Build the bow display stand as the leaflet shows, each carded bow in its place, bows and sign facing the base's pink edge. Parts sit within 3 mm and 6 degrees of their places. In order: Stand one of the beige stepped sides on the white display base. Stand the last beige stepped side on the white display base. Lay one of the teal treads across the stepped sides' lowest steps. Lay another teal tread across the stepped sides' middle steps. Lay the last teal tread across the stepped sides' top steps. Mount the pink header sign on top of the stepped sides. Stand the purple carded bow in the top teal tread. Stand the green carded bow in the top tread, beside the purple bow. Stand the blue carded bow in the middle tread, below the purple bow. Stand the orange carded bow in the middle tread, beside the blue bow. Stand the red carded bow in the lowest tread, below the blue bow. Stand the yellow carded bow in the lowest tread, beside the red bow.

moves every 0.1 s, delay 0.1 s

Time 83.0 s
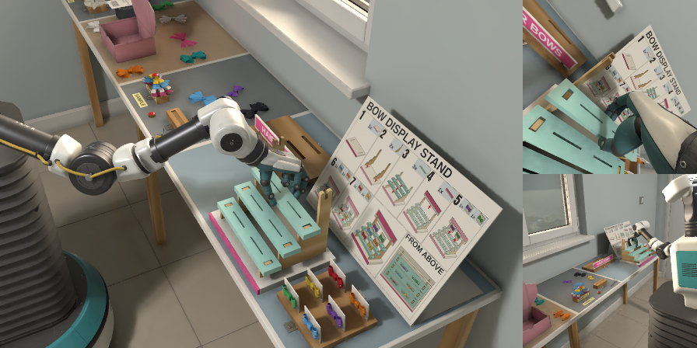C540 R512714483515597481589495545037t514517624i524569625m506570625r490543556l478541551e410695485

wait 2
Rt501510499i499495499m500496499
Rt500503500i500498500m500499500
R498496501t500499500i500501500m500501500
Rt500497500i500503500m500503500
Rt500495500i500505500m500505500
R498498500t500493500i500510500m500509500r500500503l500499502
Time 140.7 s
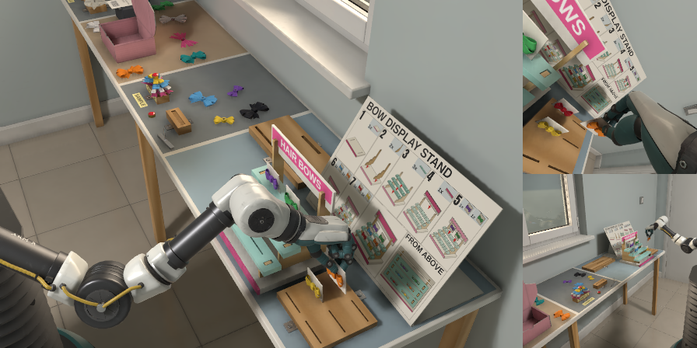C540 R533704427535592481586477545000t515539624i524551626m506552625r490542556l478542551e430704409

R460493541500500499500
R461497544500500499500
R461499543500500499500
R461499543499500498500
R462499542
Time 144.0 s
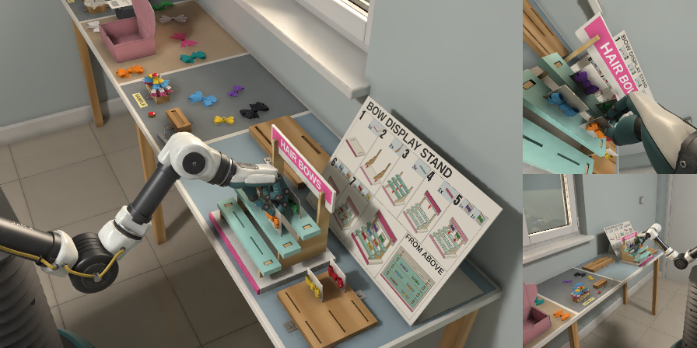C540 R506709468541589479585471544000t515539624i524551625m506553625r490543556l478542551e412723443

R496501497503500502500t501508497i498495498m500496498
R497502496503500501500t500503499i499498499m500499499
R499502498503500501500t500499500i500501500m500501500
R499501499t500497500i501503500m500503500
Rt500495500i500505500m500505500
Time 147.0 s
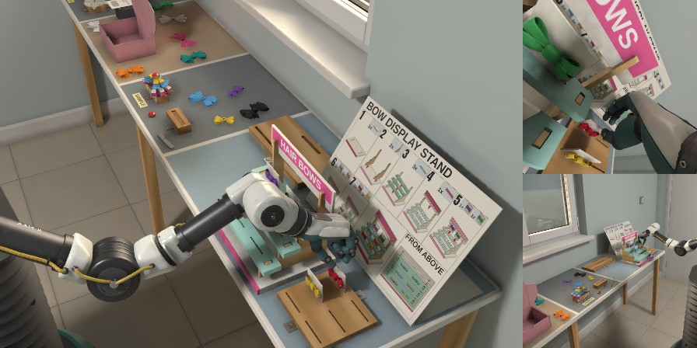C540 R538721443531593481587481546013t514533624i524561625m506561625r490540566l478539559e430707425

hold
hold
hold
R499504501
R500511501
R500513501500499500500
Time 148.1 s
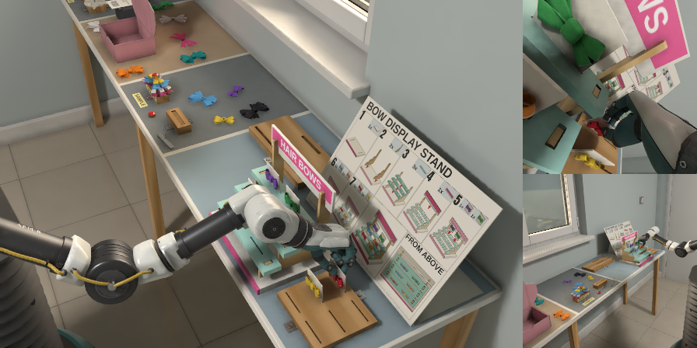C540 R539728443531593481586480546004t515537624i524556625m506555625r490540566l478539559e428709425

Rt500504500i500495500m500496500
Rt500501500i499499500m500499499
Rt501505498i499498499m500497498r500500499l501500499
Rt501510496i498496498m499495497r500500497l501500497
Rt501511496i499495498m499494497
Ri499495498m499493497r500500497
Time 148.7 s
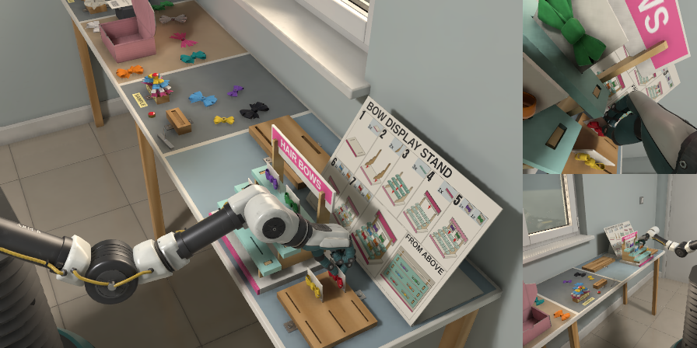C540 R539728443531593481586480546000t515540624i524553626m506553626r490540565l479540558e428709425

R498496500r500500497l500500498
R498488500l500500498
R497480499m500494497r500500497l500501498
R496473499
R496478499r500501497l500501498
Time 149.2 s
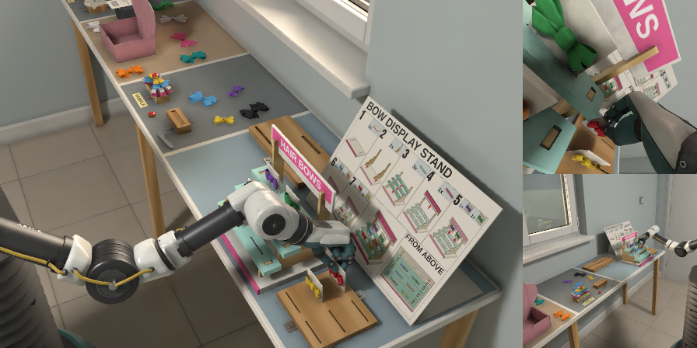C540 R539724443531593481586480546000t515540624i524552625m506552626r490540560l479540555e429708425

R498486500
R499494500
Rr500501498l500501498
hold
hold
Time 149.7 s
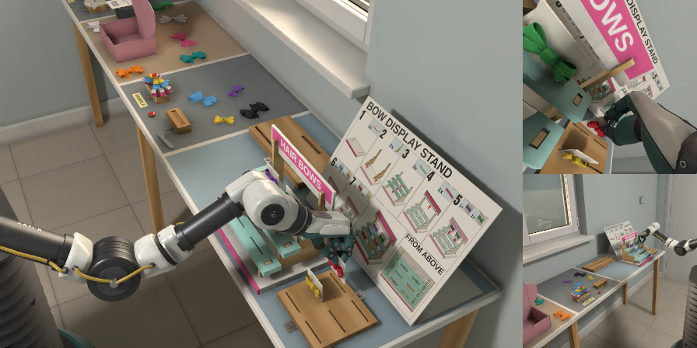C540 R538719443531593481586480546000t515540624i524552625m506552625r490541557l478542552e430706425

Rr499501499
R497496499
R492489496
R485480491500500499500
R476469487500500498500
R467464486
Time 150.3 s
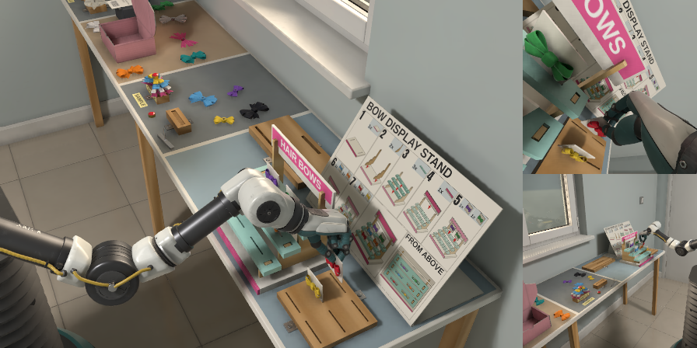C540 R535715441532593481586480546000t515540624i524552625m506552625r490542556l478542551e429707422

R459464493500500498500
R453469503500501498500
R450480517500501498500
R451490529500500499500
R455501537500500499500
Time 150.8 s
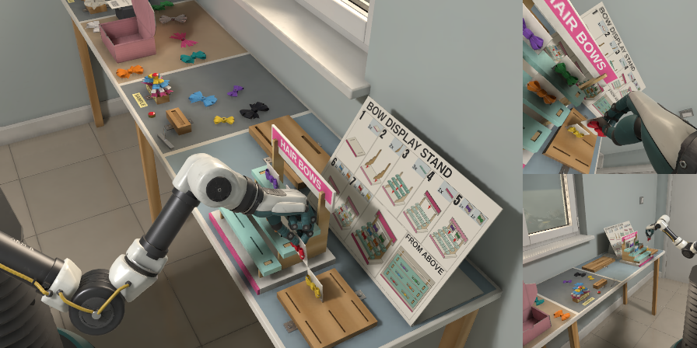C540 R514699440536591481586476546000t515540624i524552625m506552625r490542556l478542551e424713411

R459508541
R461512543500500499500
R461512544
R462512544499500499500
R463512543
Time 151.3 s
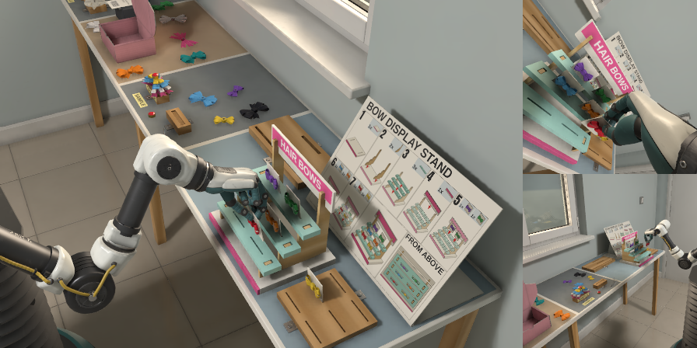C540 R493704460538590481585473546000t515540624i524552625m506552625r490542556l478542551e410726435

R468512538500500499500
R476511531500500499500
R489513522
R501512514
R504508507
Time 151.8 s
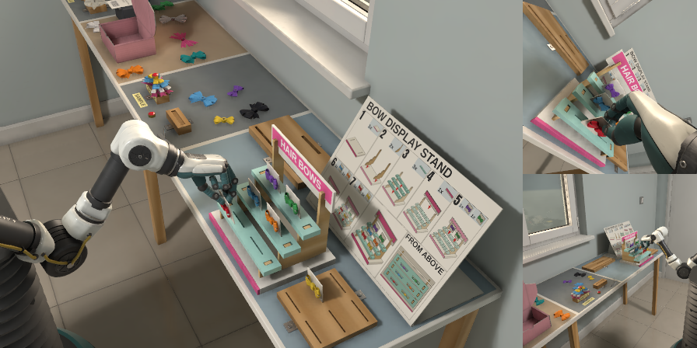C540 R479711478540590481584473546000t515540624i524552625m506552625r490542556l478542551e389730459

hold
hold
hold
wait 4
R499498501
R503500502499499499500
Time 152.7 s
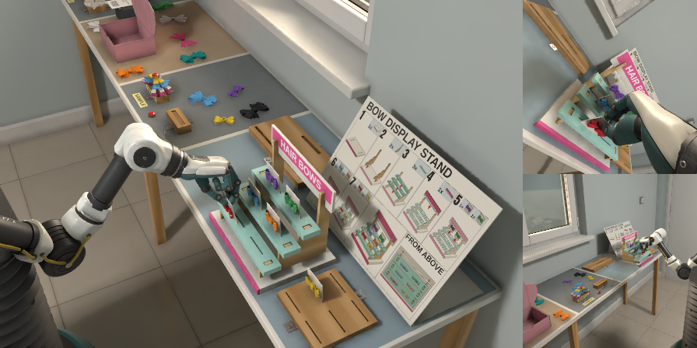C540 R480713480539590481584473546000t515540624i524552625m506552625r490542556l478542551e389730459

R506501504497498499500
R505502503
R503502503
R501501502
R500501501
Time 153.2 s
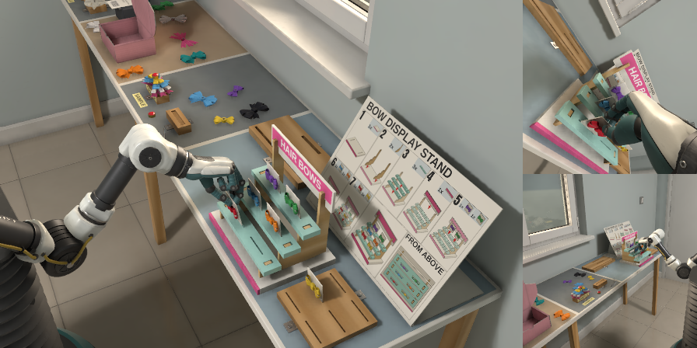C540 R483715481540589479583473548000t515540624i524552625m506552625r490542556l478542551e390730459

R500501501
R500502501
R501501501
R501501501
R503500502
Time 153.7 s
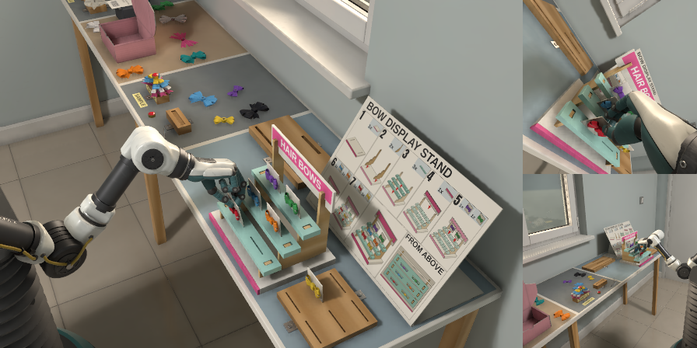C540 R484716481540589479583473548000t515540624i524552625m506552625r490542556l478542551e389730458

R504499503
R503498503
hold
hold
hold
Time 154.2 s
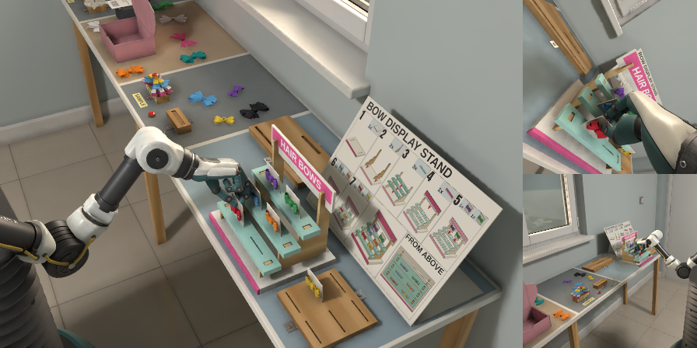C540 R486717482540589479583473548000t515540624i524552625m507553626r490542556l478542551e391730458

R497499498502500501500
R496501497503500501500t500508498i499497499m499495498r500501500
R497502497503500501500t500503499i500499499m500498499r500501500
R499502499503500501500t500499500i500501500m500501500r500499500
R499501499t500497500i500503500m500503500r500499500
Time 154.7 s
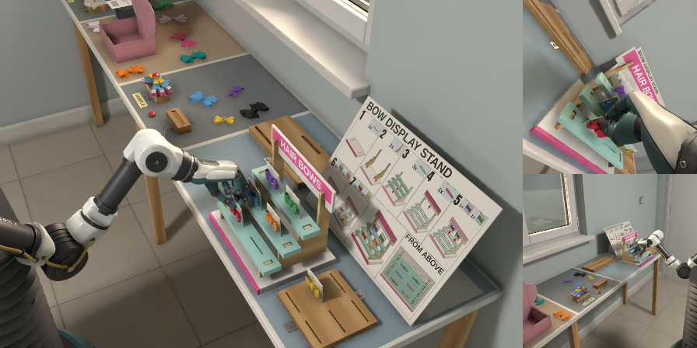C540 R485718482539590482584473547000t515540624i524553625m506553626r490543556l478542551e391731456

Rt500495500i500505500m500505500
Rt500493500i500507500m500508499r500499504l501498502
R498498500t500496500i500505500m500505499r500499503l500499503
Rr500499507l501498506
Rl500500504
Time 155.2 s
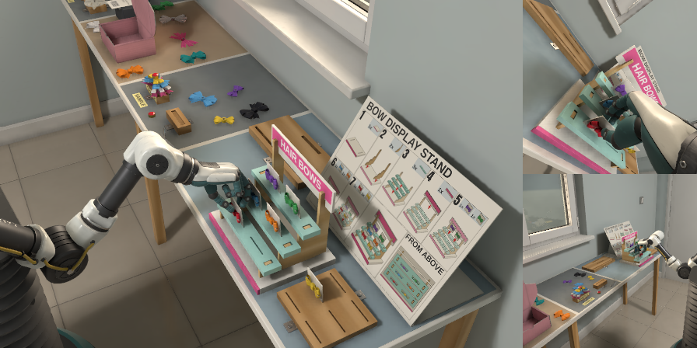C540 R485718481539591484584473547012t515533624i524560625m506561625r490541559l478540553e391731455

Rr500499503l500500502
Rr500500502l500500502
R498496500r500500502
R496489499r500500502
R494480497l501500501
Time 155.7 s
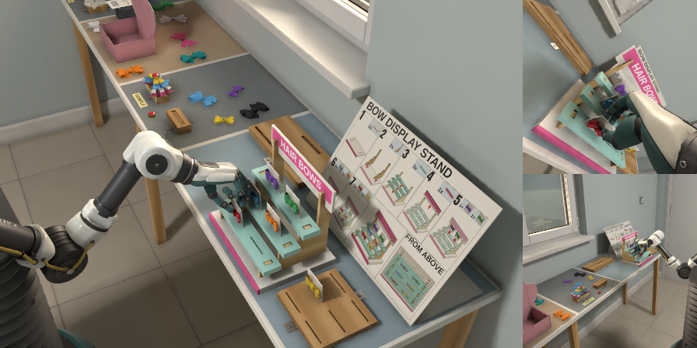C540 R485718481539591483584473547013t515533624i524560625m506561625r490540565l478540558e391731455

R493475493r500500501
R494474487500500501500
R501482477l500499501
R510491467
R518497458500501501500
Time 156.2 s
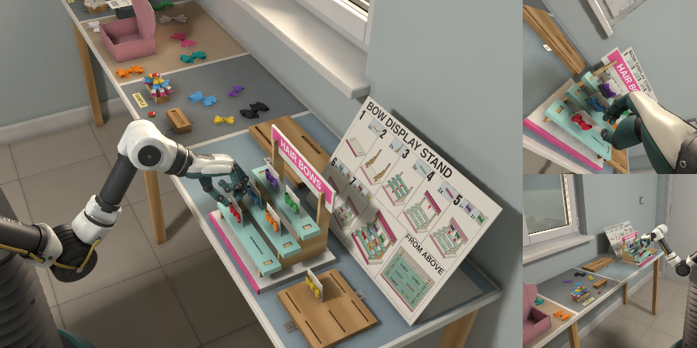C540 R484708474538591484584473547013t515533624i524560625m506561625r490540566l479539559e397729454

R522499454499501502500
R527501455499500502500
R532503459500500502500
R538504465500501502500
R542506470
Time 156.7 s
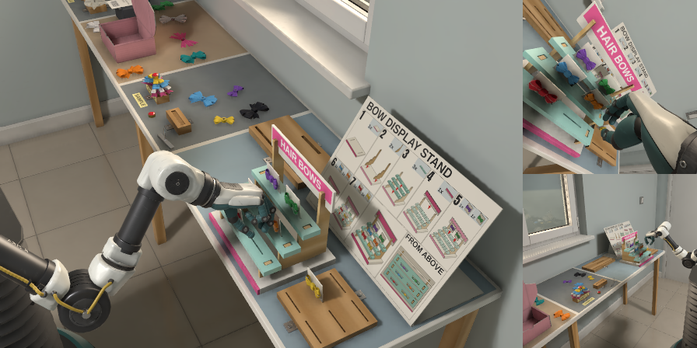C540 R499709451534592482586477546013t515533624i524560625m506561625r490540566l478539560e412726422

R544507474500500501500
R544508476500500501500
R539510479
R532512484499500500500
R520515491
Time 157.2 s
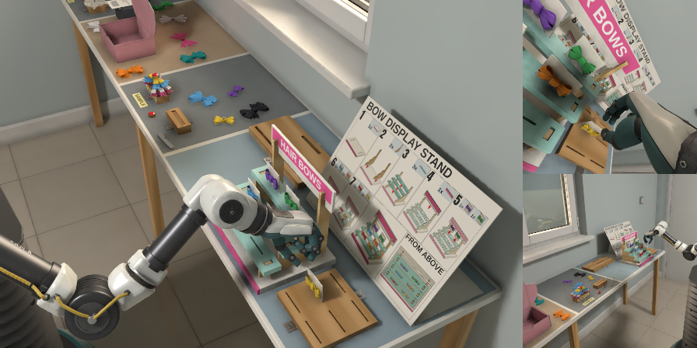C540 R521715438531593482587480546013t515533624i524560625m506561625r490540566l479539560e422716410

R509515498
R501510501500500499500
hold
hold
R499498501
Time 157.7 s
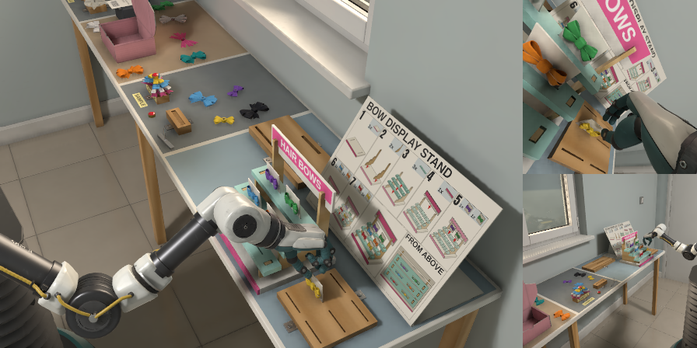C540 R526721437531593481587480546013t515533624i524560625m506561625r490540566l479539560e422715411

hold
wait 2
R499504500
R500511501
R500513501
R500510501t500505500i500496500m500496500
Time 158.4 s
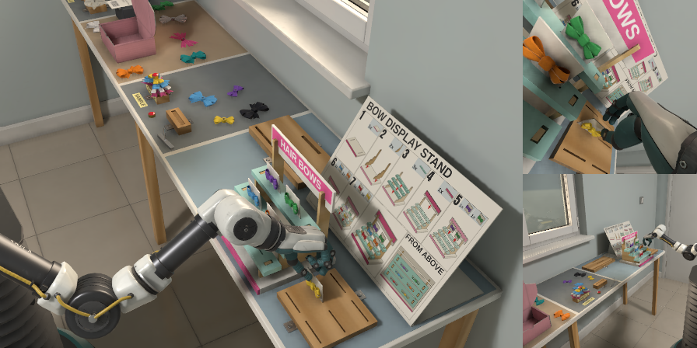C540 R526723437531593481587480546013t515533624i524560625m506561625r490540566l479539560e422716411

R499506500
R499503500500500500500i500495500m500496500
Rt500504500i500495500m500496500
Rt500504500i500495500m500496500
Rt500504500i500495500m500496500
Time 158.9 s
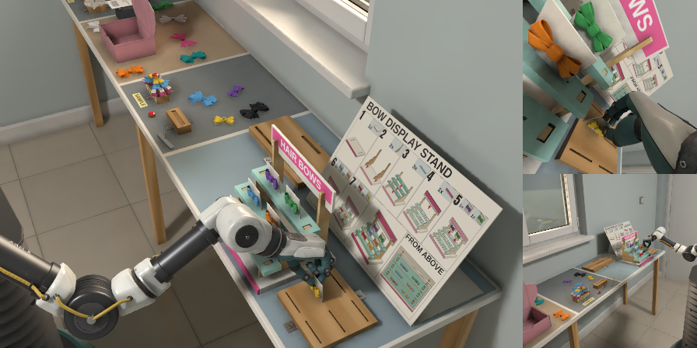C540 R526727437531593481587480546003t515538624i524555625m506556625r490540566l479539560e421717411

Rt500501500i500499500m500499500
Rt501505498i499497499m500499499r500500499l500500499
Rt501509497i498496498m499497498r500500497l501500498
Rt501511495i498494497m499495497l501501497
Rt501510496r500500497
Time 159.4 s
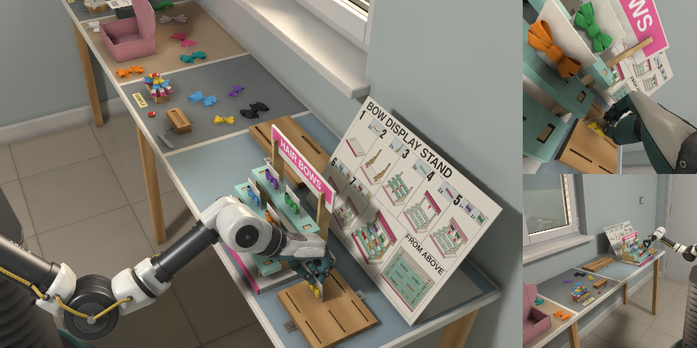C540 R526727437531593481587480546000t515540624i524553626m506554625r490540564l479539558e421717411

R499496500t501511497i499493498m500495498r500500497l501500497
R498488500i499494498r500500497l500500498
R497480500r500500497l500500498
R497476499t501511496r500500497l500500498
R497478499
R497485500r500501498l500501498
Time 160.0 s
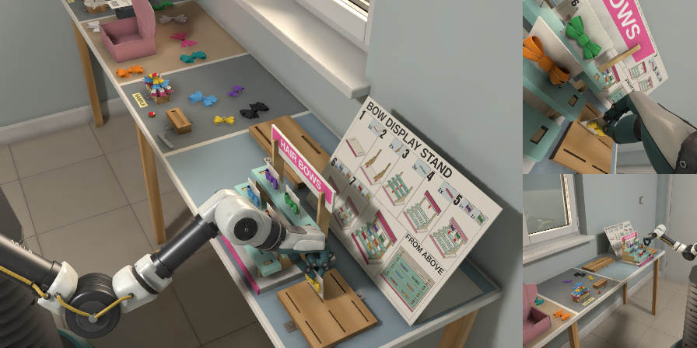C540 R526721437531593481587480546000t515541624i524553625m506554625r490540560l479540554e422715411

hold
hold
R499498500r500501499l500501499
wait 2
R491491496r499501499l500501499
R482484493500500499500
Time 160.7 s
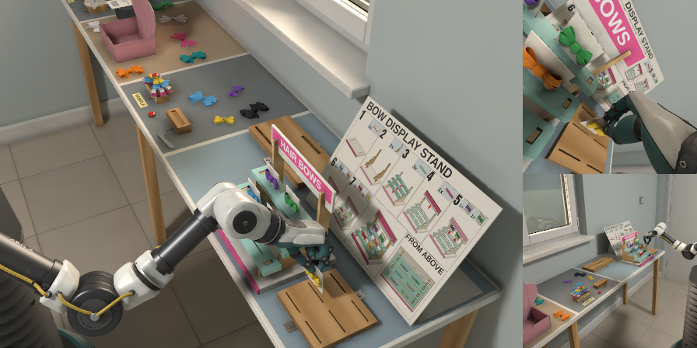C540 R526718437531593481587480546000t515541624i524553625m506554625r490541557l478541551e423714411

R470477495500500497500
R459476502499500496500
R454481517499500497500
R454490530500500497500
R456497540500500498500
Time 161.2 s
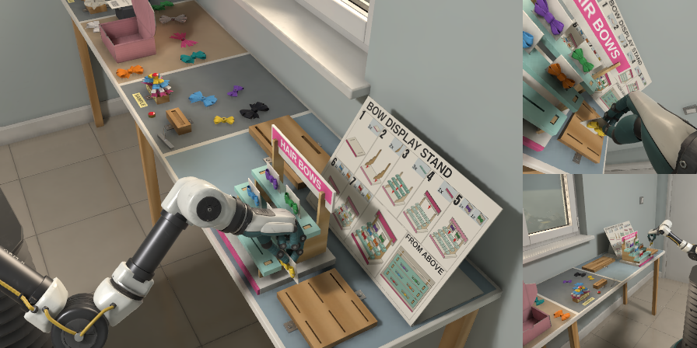C540 R510709437536591481586476546000t515541624i524553625m506554625r490542556l478542551e418717401

R460500542500500498500
R465501539500500498500
R472503533
R486507524
R498510516500500499500
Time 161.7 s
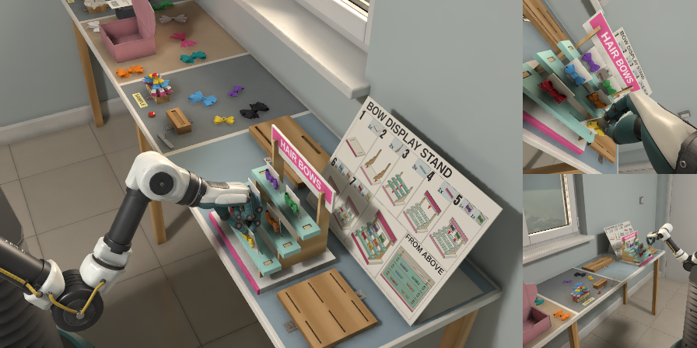C540 R491709456539590481585473546000t515541624i524553625m506554625r490542556l478542551e406730427

R503507508
R501502503500500500500
hold
hold
hold
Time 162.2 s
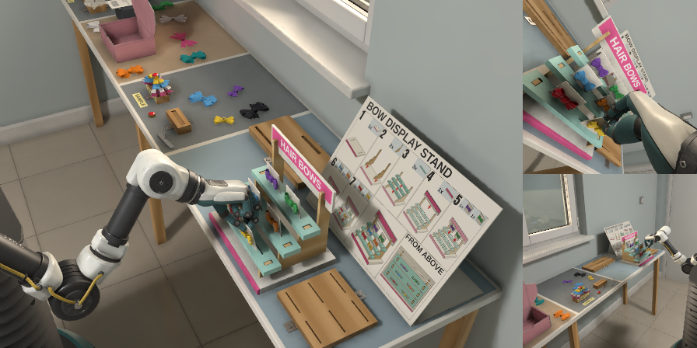C540 R491713460540590481584472546000t515541624i524553625m506554625r490542556l478542551e403732432

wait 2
R503500502499502500500
R506501504499504500500
R505502504
R502502502
R501501500500501499500
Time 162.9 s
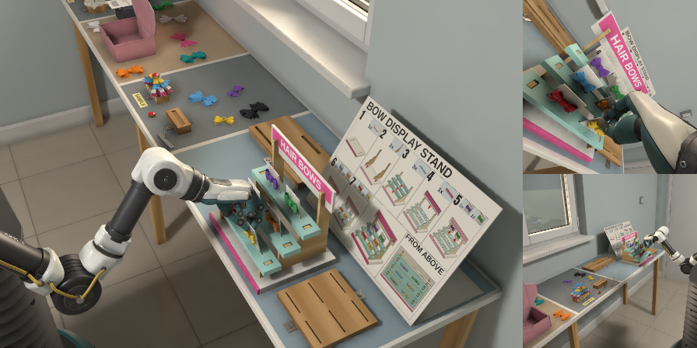C540 R493714461539590479586473543000t515541624i524553625m506554625r490542556l478542551e403731435

R500501500
R500502502
R500502502
R501501501
R501500501
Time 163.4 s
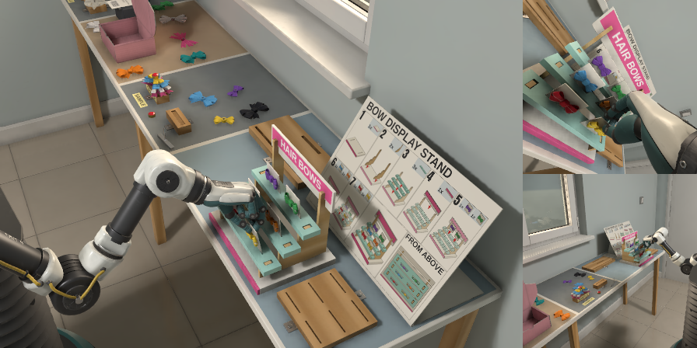C540 R494716462539589479586472542000t515541624i524553625m506554625r490542556l478542551e402732436

R503500502
R504499503
hold
R500498502t502510496m500494497r500501499
R499498501
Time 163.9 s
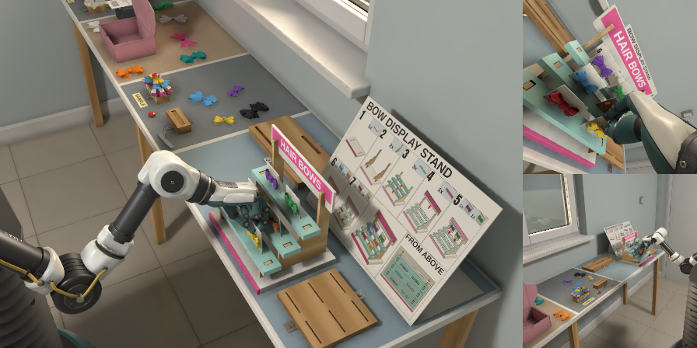C540 R496717462539589478586473542000t514541624i524552625m506554625r490542556l478542551e403731436

hold
hold
R497499499502500501500
R496501498503500502500t501508498i499496499m499495498
R497502497503500501500t500503499i500499499m500498499
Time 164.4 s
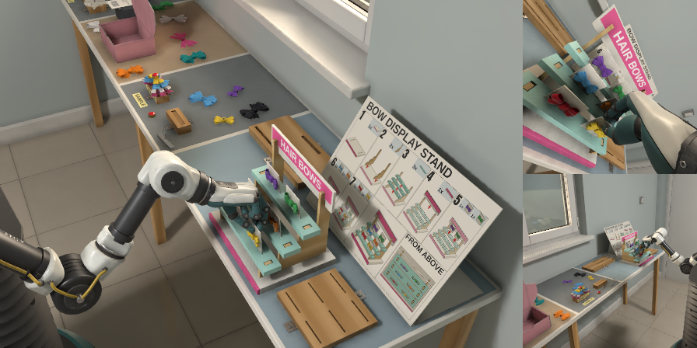C540 R495717462538590480587473542000t515541624i524552625m507554625r490543555l478542551e403731436

R498502498503500501500t500499500i500501500m500501500
R499501499t500497500i500503500m500504500
Rt500495500i500505500m500505500
R498499500t500493500i500507500m500506500r500498504l501498503
Rt500496500m500503500r500499503l501497505
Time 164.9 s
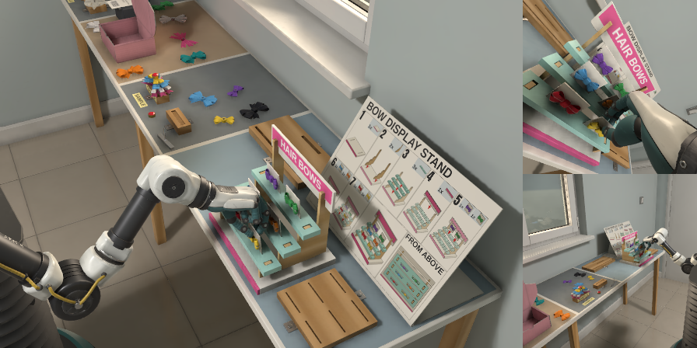C540 R495718462537591483587473541006t515536624i524556625m507558625r490543556l478542551e403732432

Rr500498507l501498506
Rr500499504
Rm499500500l500500504
Rr500500502l500500502
R498497500r500500502l500500502
R497490499r500500502
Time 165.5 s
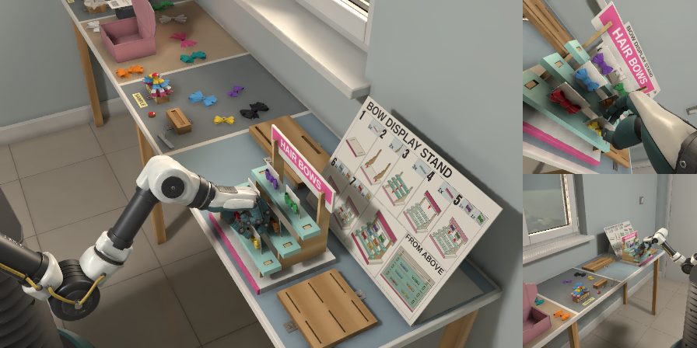C540 R495718461537591483587473541013t515533624i524561626m506561625r490540563l478539558e403732432

R495482498t500494500i499506500m500506500r500500502
R491474495t500484500i499516500m500516500
R487469490
R486467480
R487470472
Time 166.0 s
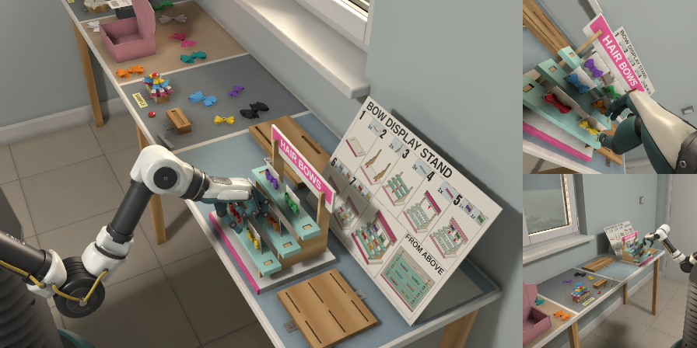C540 R492709459537591483587472541038t515521624i523574626m506574625r490540566l478539559e407729432

R488474469
R489477471
R491481478
R493486486
R496492494
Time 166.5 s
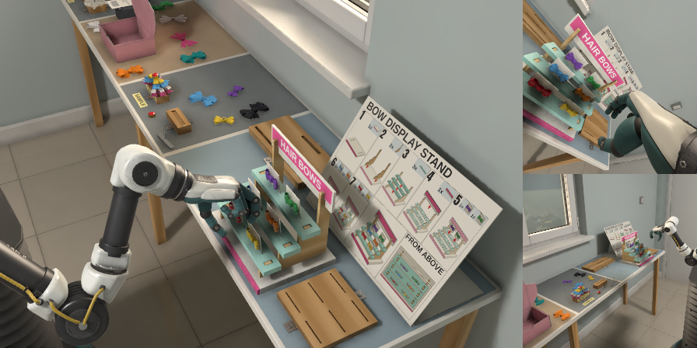C540 R487697444537591483587472541044t514517624i523577626m506577625r490540566l478539559e415723411

hold
hold
hold
hold
hold
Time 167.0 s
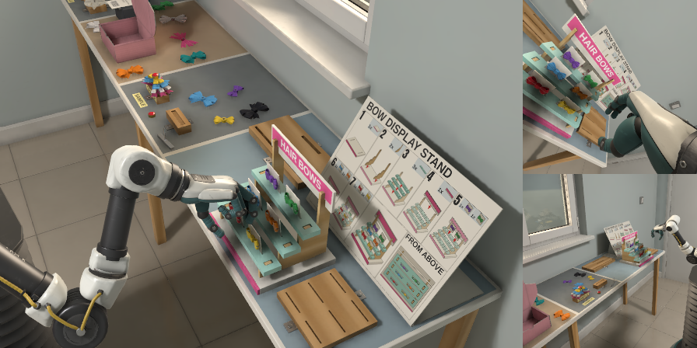C540 R486695443537591483587473541044t514517624i523577626m506577625r490540566l478539559e416721407

hold
hold
hold
hold
hold
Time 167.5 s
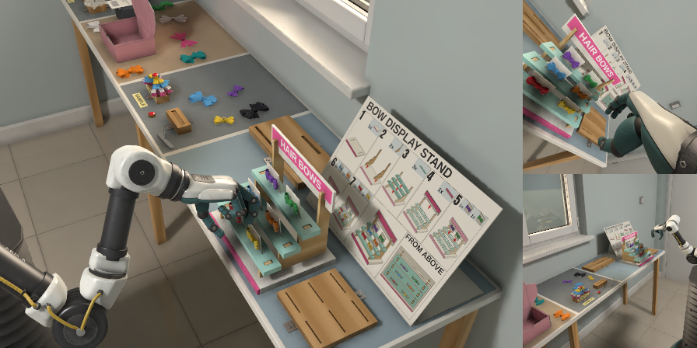C540 R486695443537591483587473541044t514517624i523577626m506577625r490540566l478539559e416721407

done
